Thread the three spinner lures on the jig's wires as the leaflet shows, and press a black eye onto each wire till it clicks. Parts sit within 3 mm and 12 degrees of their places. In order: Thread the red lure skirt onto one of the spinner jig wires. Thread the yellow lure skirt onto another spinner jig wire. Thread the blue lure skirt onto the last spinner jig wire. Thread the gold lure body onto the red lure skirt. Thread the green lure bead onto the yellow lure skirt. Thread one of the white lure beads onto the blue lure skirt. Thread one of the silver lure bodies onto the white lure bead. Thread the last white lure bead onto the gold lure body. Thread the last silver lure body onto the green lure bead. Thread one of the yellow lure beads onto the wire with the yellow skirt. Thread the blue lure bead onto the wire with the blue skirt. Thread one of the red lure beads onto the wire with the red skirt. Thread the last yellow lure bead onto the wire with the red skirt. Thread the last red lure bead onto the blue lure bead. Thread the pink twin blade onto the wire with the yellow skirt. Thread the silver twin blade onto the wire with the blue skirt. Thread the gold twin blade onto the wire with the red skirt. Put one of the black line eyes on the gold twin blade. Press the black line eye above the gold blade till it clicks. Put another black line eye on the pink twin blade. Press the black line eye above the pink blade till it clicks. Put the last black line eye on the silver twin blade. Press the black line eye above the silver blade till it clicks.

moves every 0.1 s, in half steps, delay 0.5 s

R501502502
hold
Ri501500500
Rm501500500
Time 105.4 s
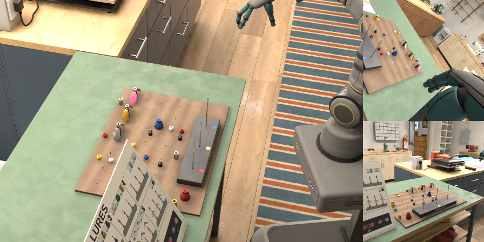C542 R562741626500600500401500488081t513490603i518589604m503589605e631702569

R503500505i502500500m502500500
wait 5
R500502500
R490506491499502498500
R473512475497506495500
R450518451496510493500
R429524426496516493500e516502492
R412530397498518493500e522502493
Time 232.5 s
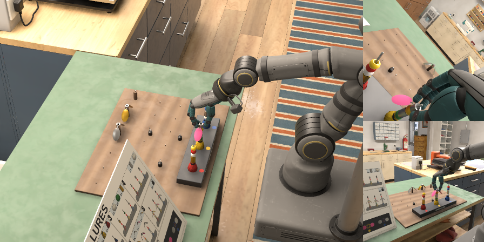C542 R520775554500600500402500520015t512525605i521552606m506552606e622713538

R496468501
R476448507
R451438515
R418454526
R392478532500502500500
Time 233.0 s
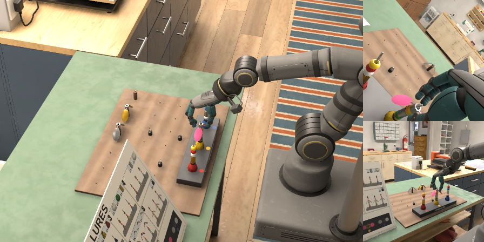C542 R520775554500600500402500520023t513521605i520557606m506557606e622713537

R376506536
R370522537
R372536537500502500500
R372544537
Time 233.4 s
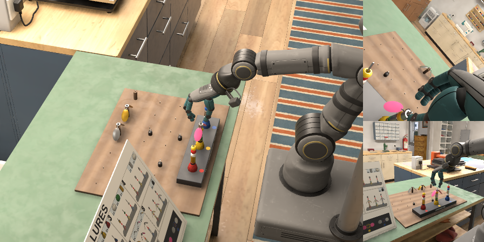C542 R516767555500600500402500520023t513521605i520557606m506557606e617711538

R374548538501504502500
R374550538
R376550536
R383548534500502502500
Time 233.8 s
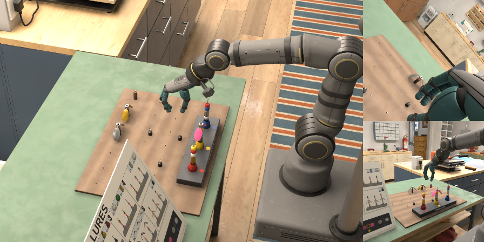C542 R497767561501600500402501521023t513521605i520557606m506557606e596707542

R403540528
R427530522
R458518513
hold
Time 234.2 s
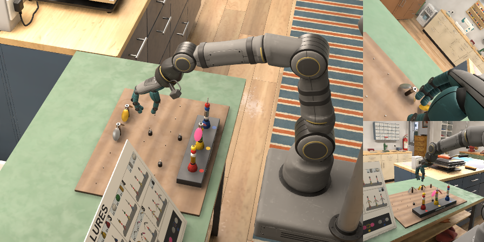C542 R478775566501600500402501522023t513521605i520557606m506557606e575711545

R493502502
hold
hold
hold
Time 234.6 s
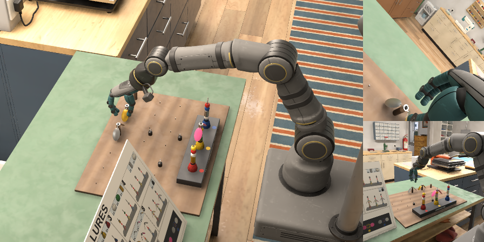C542 R463781570501600500403501523023t513521605i520557606m506557606e562718547

R500512502
R500524502
R500540502
R501550502
R501550502
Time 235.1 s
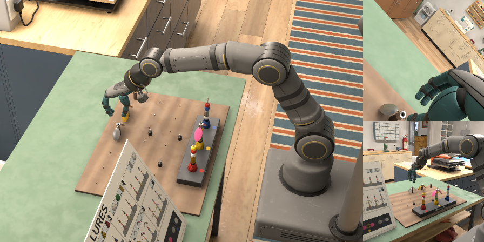C542 R461781571500600500403500523023t513521605i520557606m506557606e561718548

R502544500t500506500i500496500m500496500
R500530500t500508500i500494500m500494500
R500518500i500494499m500494499
Rt500507499i500493499m500494499
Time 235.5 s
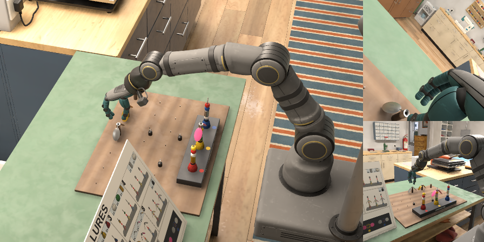C542 R461786571500600500403500523023t513521605i520557606m506557606e560719548

Rt500507500i500494500m500494500
R500500502t500501499
Rt500502499i500499500m500499500
Rt501507497i499499498m499498498
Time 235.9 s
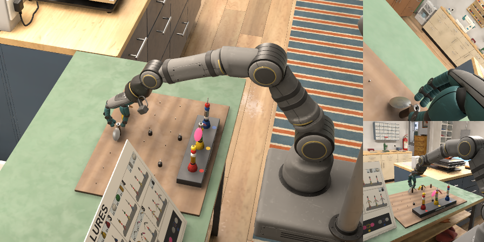C542 R461792571500600500403500523012t513527605i520552606m506552606e559720548

Rt501509497
Rt501508498i500498499
R500496502
R500482502
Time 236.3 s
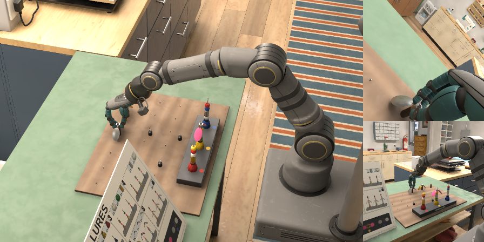C542 R461793571500600500403500523007t512528605i520548606m506548606e559720548

R502462500i499497499
R520434503
R547416503
R581414507
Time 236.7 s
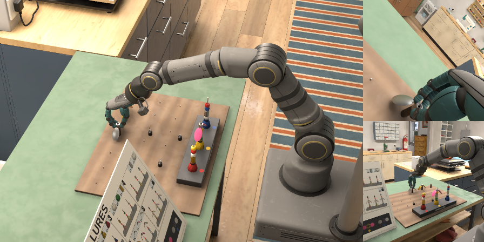C542 R461793571500600500403500523006t513530605i520549605m505548605e559720548

R609426510
R625438511
R633444511t500505499i499496499
R635446510
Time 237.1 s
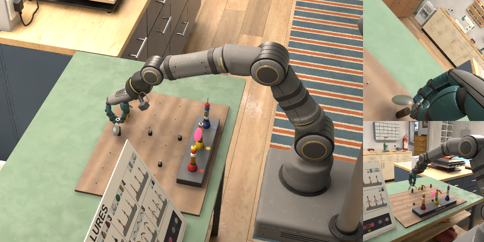C542 R463785571500600500403500523006t513531604i520549605m505549605e563717548

R637448510
R637452510
R639458511
R641468511e628514473
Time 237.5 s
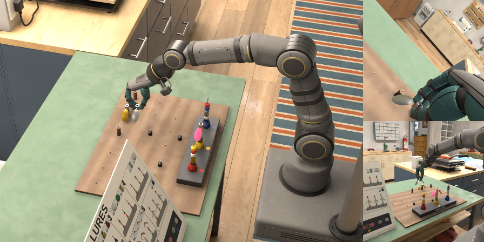C542 R481773572499600500403499523006t513531605i520549605m505549605e580710545

R637476510
R615486509
R585494506
R550498504
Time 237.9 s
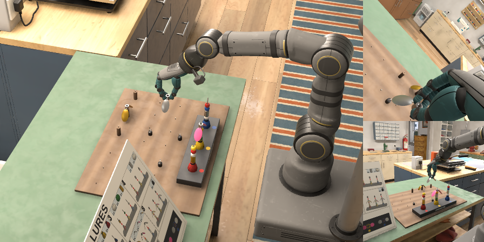C542 R503766574499600500403499523006t513531605i520549605m505549605e601708541

hold
hold
R501500502t499506498
hold
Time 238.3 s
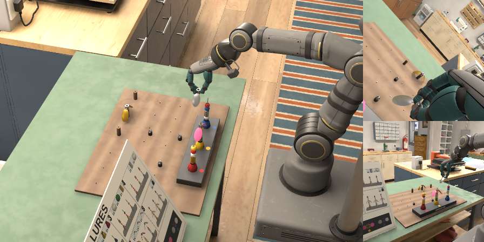C542 R522762576499600500403499523006t513531605i520549605m505549605e618711537

hold
R500510502500498500500
R501518502500496500500
R501524502
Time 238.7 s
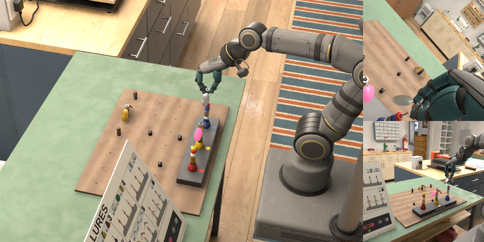C542 R525762576500600500403500523006t512531605i520549605m505549605e620712536

R501526502500494500500
R500526500500494500500
R500528502500494500500
R500528502
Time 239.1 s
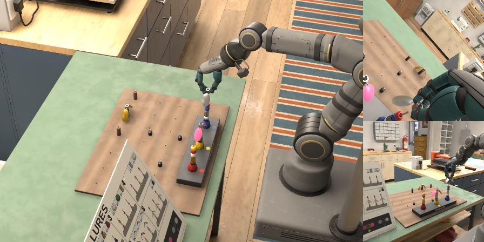C542 R525764576500600500402500522006t512531605i520549605m505549605e620712536

R500528502t501504499
R498524501500498500500t500501500i500499500m500499500
R498518501t500499500i500501500m500501500
R498510501t500499500m500502500
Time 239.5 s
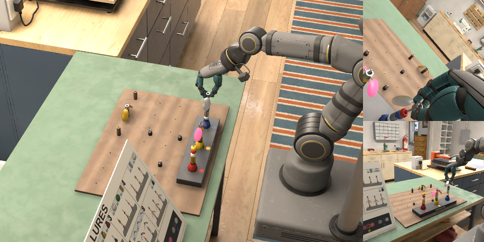C542 R526768576500600500402500519006t511531605i520549605m505549605e620712537

Rt500498500i500502500m500502500
Rt500498500i500503500m500503500
Rt500494500i500506500m500506500
Rt501493500i500506500m500506500
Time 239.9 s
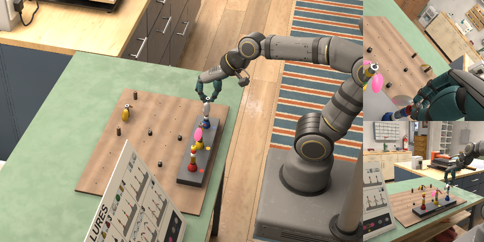C542 R526772576500600500402500518007t512530605i520549606m505549605e620712538

hold
hold
hold
R500484500
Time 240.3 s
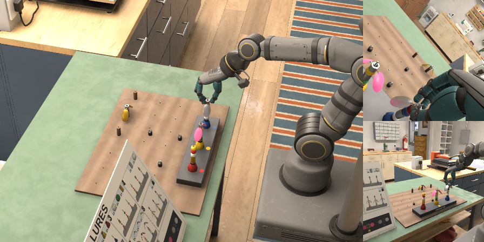C542 R526772576500600500402500518013t511527605i520553605m505553605e620712538

R496468501
R475448508500502500500
R447438516
R414456525
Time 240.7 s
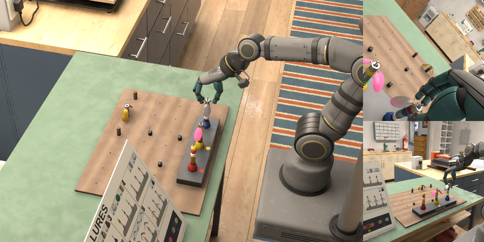C542 R526772576500600500402500518023t512522605i520557606m505557605e620712538

R388482529500502500500
R375510534500504500500
R368528534
R370542535
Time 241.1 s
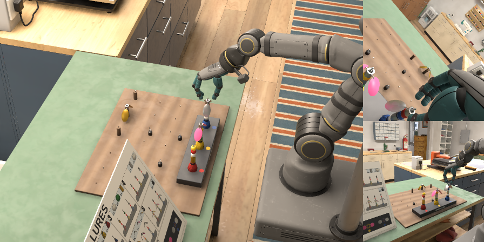C542 R523766577500600500402500518023t512522605i520557606m505557605e618711538

R372550535501504502500
R375556534
R375558534501504502500
R377558532
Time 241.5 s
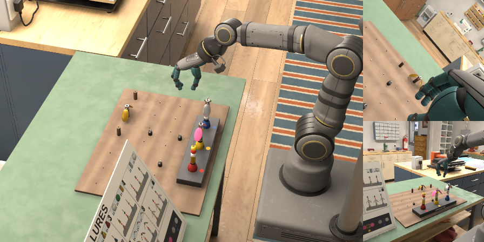C542 R505764581501600500402501520023t512521605i520557606m505557605e599707543

R381556531500504502500
R403548528
R427536522
R458520513
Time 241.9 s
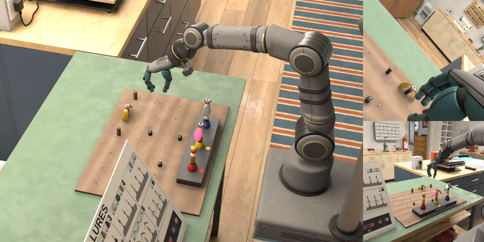C542 R485772586501600500402501521023t512521605i520557606m505557605e578710547

R480510507
hold
hold
hold
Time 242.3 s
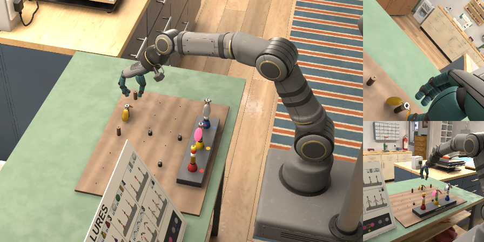C542 R469780591501600499403501523023t512521605i520557606m505557605e562718551

hold
hold
hold
R500498500
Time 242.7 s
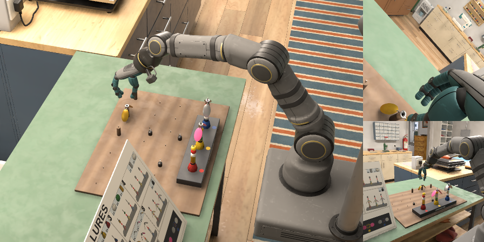C542 R466782591500600500403500523023t512521605i520557606m505557605e559720551

R502498500
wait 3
R500510502
R500524502
R500540502
R500550500
R500550500
R500542500t500505500i500497500m500497500
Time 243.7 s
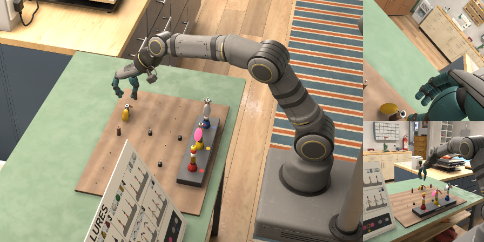C542 R466781591500600500403500523023t512521605i520557606m505557605e560719551

R500530500t500507500i500494500m500495500
R500518502t500507500
Rt500507500i500494500m500495500
Rt500506500i500494500m500495500
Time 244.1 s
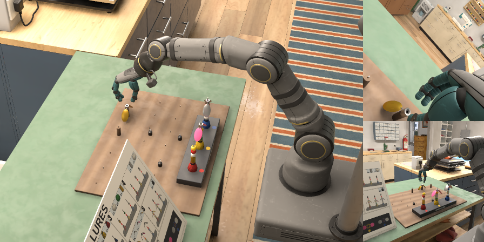C542 R466787592500600500403500523023t512521605i520557606m505557605e558721552

Ri500494500m500495500
R500500500t500501499i500494500m500495500
Ri500499499m500495500
Rt501508498i499496498m500499499
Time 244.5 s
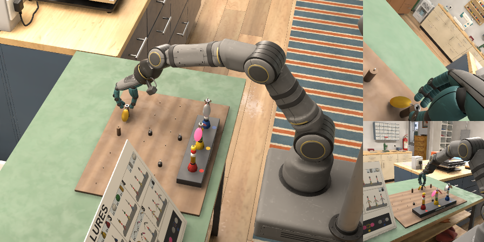C542 R466792592500600500403500523012t512528605i520552606m505553605e558721553

R500492500t501512497
R500474500t501511498
R508450492t501508498m500499499
R521424474t501506499m500497499
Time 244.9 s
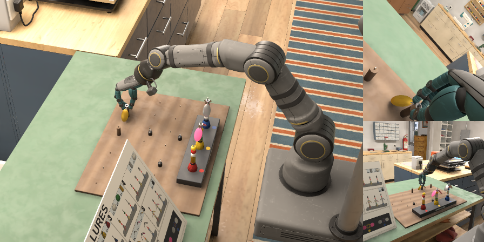C542 R466792592500600500403500523006t512529605i521548607m505548606e558721553

R541416450
R561424424i499495499
R578438408
R586448397500500498500t502507498
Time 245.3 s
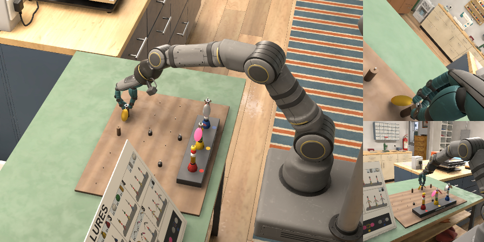C542 R466791591500600500403500523005t512532605i521549606m505549605e558720552

R589452394t502508497i498494498
R587454393
R587454393
R587456393i499495498
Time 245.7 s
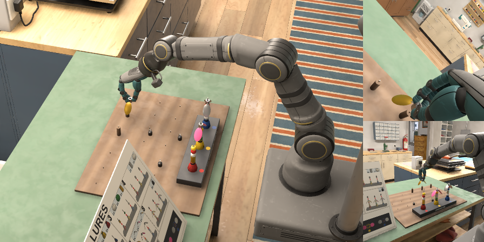C542 R473779583499600500403499523005t512531605i521549606m505548605e570713546

R590458392
R590464392
R590472390
R590480390
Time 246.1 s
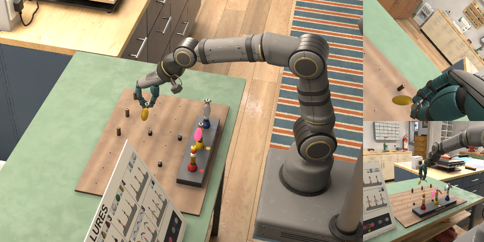C542 R486771567500600500403499523004t512531605i520548606m505548605e589708543

R581488402
R564494423
R543498449
R523500473
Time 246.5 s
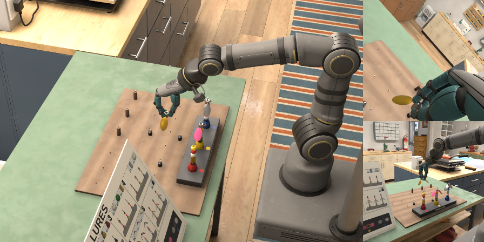C542 R500764550500600500403499523004t512532605i521549606m505548605e606708543

Rt501506499
hold
hold
Rt502507498
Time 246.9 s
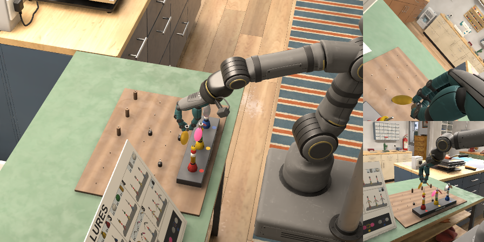C542 R513762535500600501403499523004t512532605i521549606m505548605e617711543

Rt502506498
hold
R498500501
Rt501506498
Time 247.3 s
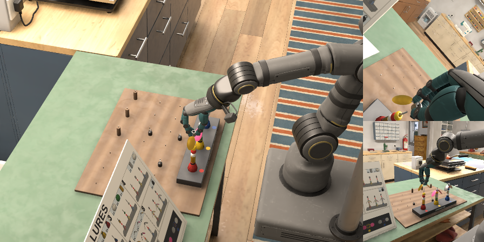C542 R515762532500600500403500523005t512531605i521548606m505548605e618711543

hold
R498500501
hold
hold
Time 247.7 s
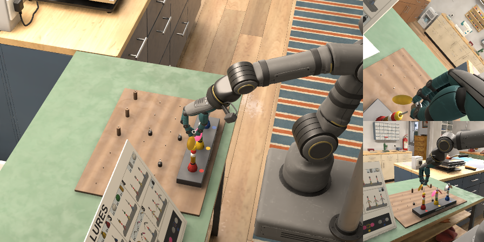C542 R515762532500600500403500523005t513531605i521548606m505548605e618711543

R500508502500496500500
R501516502500492500500
R501524502500490500500
R501524502500488500500
R500526502500488500500
R500526502500488500500
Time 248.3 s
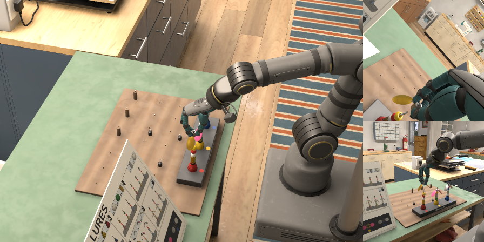C542 R515763532500600500403500523005t513531605i521548606m505548605e618711543

R500528502500490500500
R500528502t501505499i499496499m500499499
R500524502t500502500i500499500
R498518501t500499500i500501500m500501500
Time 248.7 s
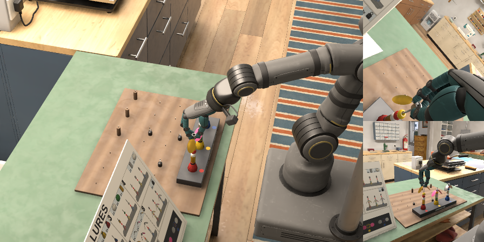C542 R515766532500600500402500518005t513531605i521548606m505548605e618711544

R498510501t500499500i500501500m500502501
Rt500498499i500502499m500503500
Rt500498500i500503500m500503500
Rt500494500i500506500m500506500
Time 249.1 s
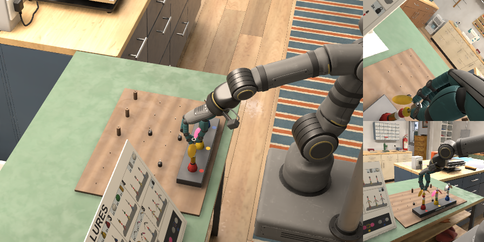C542 R515770532500600501401500513005t513531605i521549606m505548605e618711545

Rt500492500i499508500m500507500
Rt500494499i499505499
hold
hold
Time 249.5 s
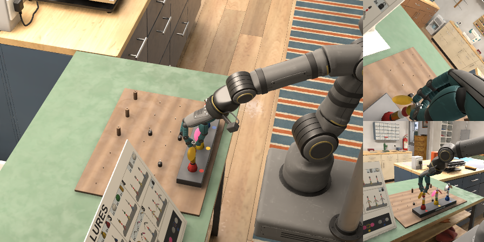C542 R515772532500600501401500512009t512529605i521550606m505550605e617711544

R500484500500496500500
R498466501500492500500
R486448505500480500500
R471440511498468500500
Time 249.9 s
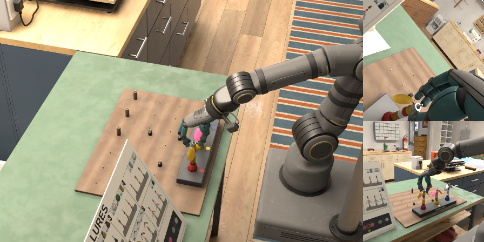C542 R515772532500600501401500512022t512522605i520557605m505557605e617711544

R446460520498458500500
R426490525498452500500
R419528528500452500500
R424552527500452502500
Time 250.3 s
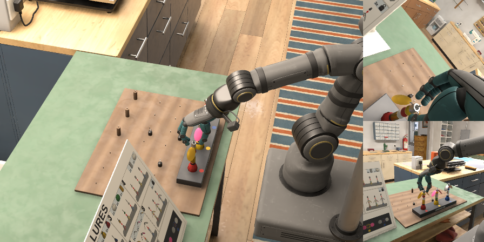C542 R515769532500600501401500510023t512522604i520557605m505557605e618711545

R434572525500452502500
R442582521500452502500
R452588519501452502500
R459590515501452502500
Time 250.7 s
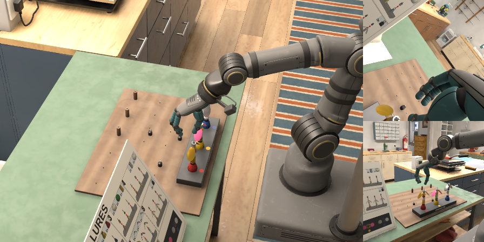C542 R507764535501600500401501488023t512522604i520557605m505557605e608709548

R472580512501458504500
R482566508499466504500
R490542506
R497522503500488502500
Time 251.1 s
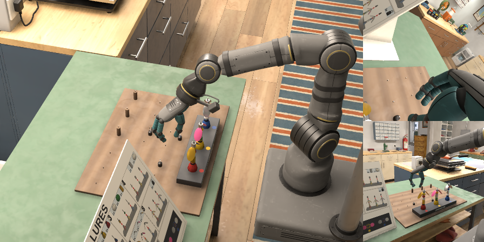C542 R497775538502600499407501462023t512522604i520557605m505557605e592708545

hold
R500502500
hold
hold
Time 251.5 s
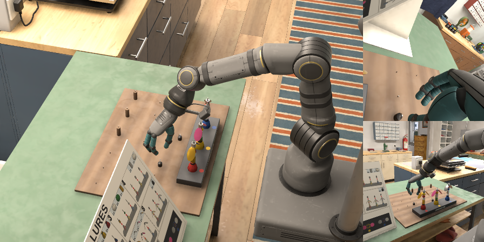C542 R492787540501600500418500443023t512522604i520557605m505557605e580709538

hold
R500510502
R501522502
R501540502
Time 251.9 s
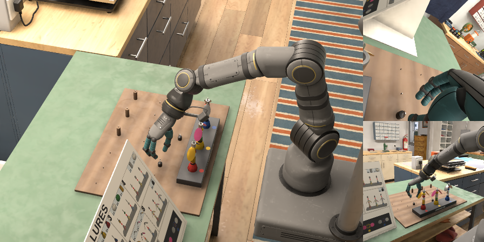C542 R492789540500600500420500440023t512522604i520557605m505557605e579710538

R502550500
R500550500
R500542500t500502500i500499500m500497500e477510484
R500530502t500504500i500496500m500495500
R500518502
